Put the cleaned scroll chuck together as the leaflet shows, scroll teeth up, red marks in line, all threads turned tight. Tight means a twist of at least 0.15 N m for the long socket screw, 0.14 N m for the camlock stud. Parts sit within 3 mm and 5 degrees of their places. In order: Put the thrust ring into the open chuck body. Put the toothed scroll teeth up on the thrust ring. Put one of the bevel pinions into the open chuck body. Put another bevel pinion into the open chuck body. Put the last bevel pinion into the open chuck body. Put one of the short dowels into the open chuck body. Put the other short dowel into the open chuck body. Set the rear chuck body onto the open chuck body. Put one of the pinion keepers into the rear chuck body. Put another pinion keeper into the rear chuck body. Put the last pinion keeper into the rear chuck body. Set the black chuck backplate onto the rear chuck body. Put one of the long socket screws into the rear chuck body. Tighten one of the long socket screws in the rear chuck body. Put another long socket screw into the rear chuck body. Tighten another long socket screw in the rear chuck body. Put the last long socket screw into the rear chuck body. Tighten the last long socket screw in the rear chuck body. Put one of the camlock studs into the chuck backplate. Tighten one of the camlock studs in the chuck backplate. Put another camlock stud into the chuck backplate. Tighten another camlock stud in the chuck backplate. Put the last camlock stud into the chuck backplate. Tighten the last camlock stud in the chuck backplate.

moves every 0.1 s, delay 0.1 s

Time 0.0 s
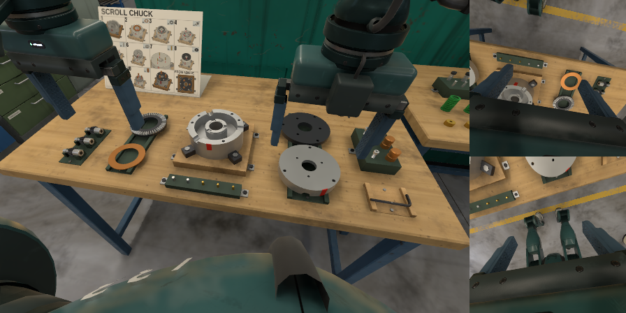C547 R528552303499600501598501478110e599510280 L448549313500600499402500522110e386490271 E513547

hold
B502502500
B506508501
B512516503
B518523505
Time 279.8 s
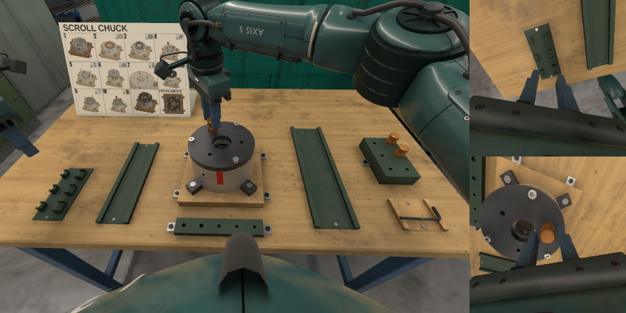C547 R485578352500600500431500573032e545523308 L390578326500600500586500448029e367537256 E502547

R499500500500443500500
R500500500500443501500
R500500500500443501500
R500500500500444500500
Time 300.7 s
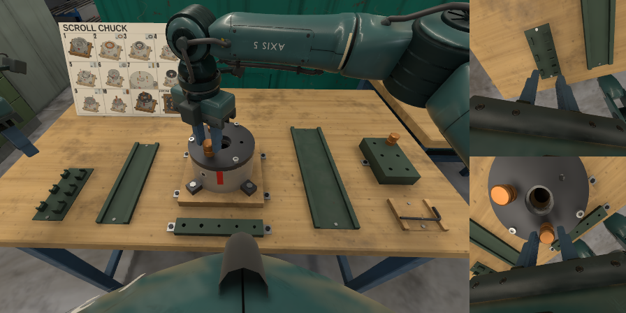C547 R485577331500600500594500466032e556524309 L390578326500600500586500448029e367537256 E502547

R500500500500440500500
R500500500500440500500
R500500500500439500500
R500500500500443500500
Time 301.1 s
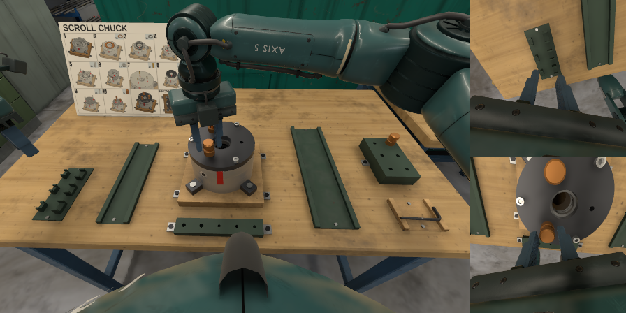C547 R485577331500600501580499560032e557526309 L390578326500600500586500448029e367537256 E502547

R500500500499464500500
R500500500499487500500
hold
hold
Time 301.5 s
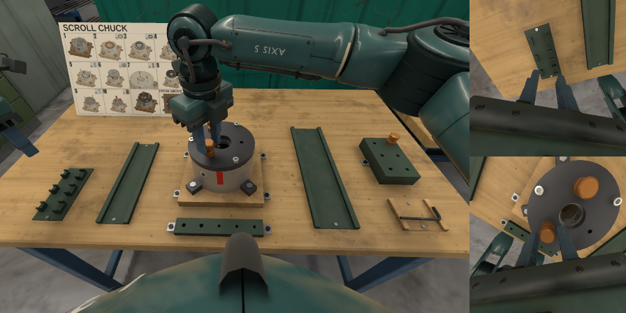C547 R485577331500600500565500576032e556527309 L390578326500600500586500448029e367537256 E502547

R500500500501510500481
R500500500501522500500
R500500500500538500500e500494499
R500500501500552500500
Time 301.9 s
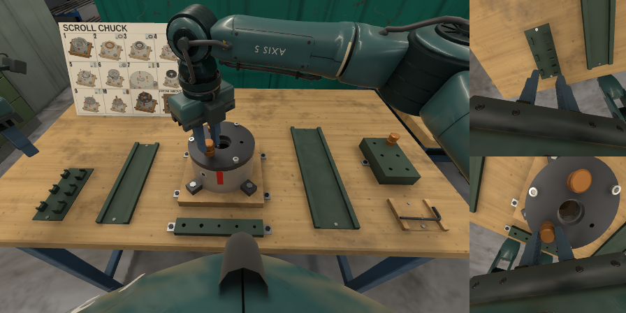C547 R485577331500600500585500552024e556525309 L390578326500600500586500448029e367537256 E502547

R500500501500559500500
R501500501500561499500
R501500501500561499500
R501500501500561499500
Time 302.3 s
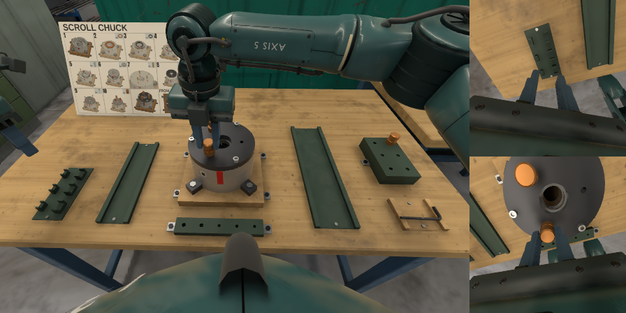C547 R484577330500600500595500468024e556523308 L390578326500600500586500448029e367537256 E502547

R502500501500561499500
R502500501500561499500
R502500500500561498500
R503500500500561498500e499490498
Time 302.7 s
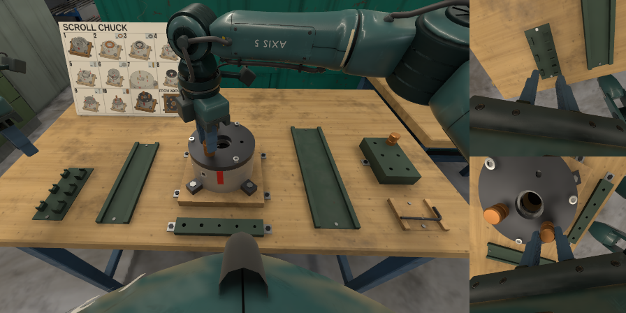C547 R484577331499600500535500406024e556521308 L390578326500600500586500448029e367537256 E502547

R503500500500561498500
R503500499500561499500
R503500499500561499500
R503500499499561499500
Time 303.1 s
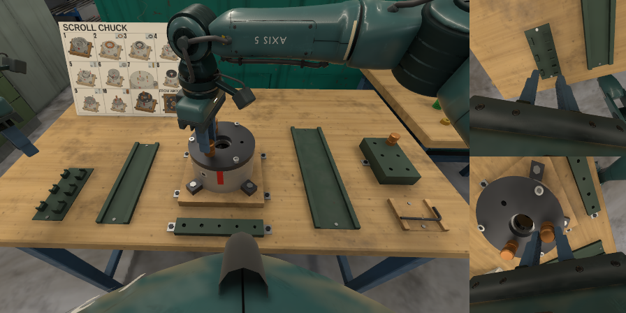C547 R484577331499600500449500414024e556518307 L390578326500600500586500448029e367537256 E502547

R502500498499561499500
R502500498499560499500
R502500498499560499500e497489497
R502500498499560499500
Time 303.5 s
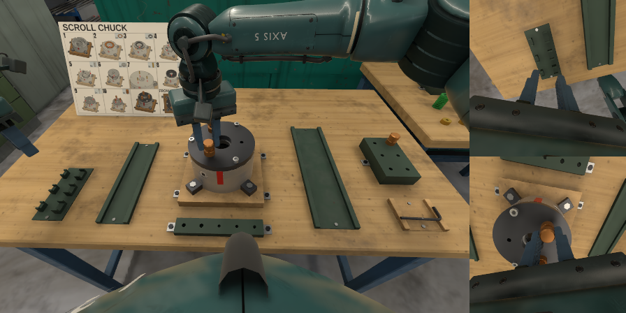C547 R484577331499600501400499497024e556514306 L390578326500600500586500448029e367537256 E502547

R502500498499561499500
R501500498499560499500
R501500498499560499500
R501500498499561499500
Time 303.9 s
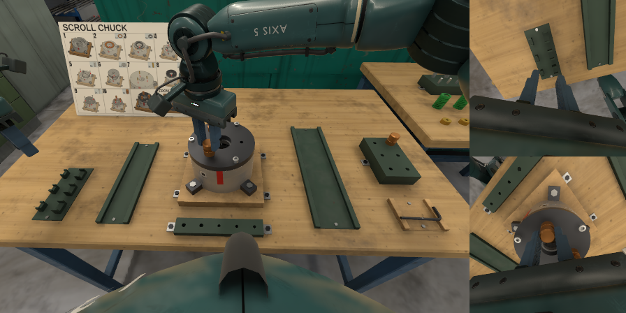C547 R484577331499600501426499567024e554510305 L390578326500600500586500448029e367537256 E502547

R500500498499561499500e494486494
R500500498499556499500
R500500499499535499500
R500500499499513500500
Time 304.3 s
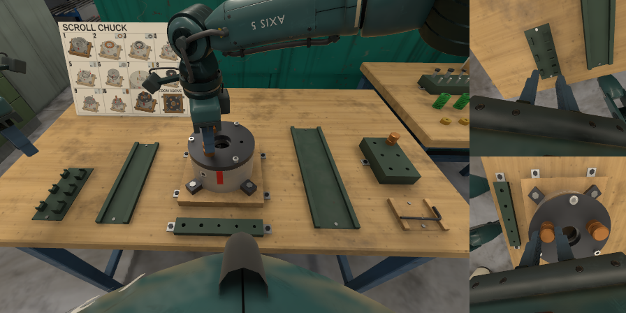C547 R485577331500600501493499600024e552505303 L390578326500600500586500448029e367537256 E502547

hold
hold
R500500499500490500510
R500500499500478500508
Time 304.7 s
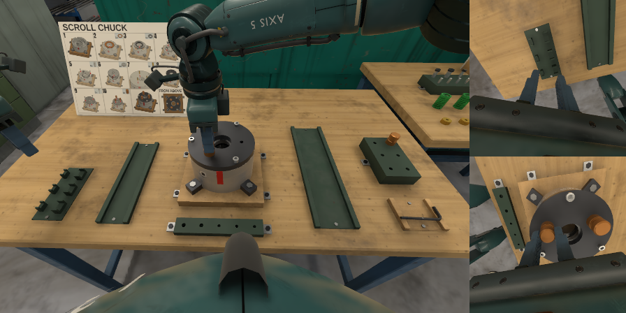C547 R485577331500600501483499599032e552505303 L390578326500600500586500448029e367537256 E502547

R500500500499462500500
R500500501499448500500
R500500501499441500500
R500500500500440501500
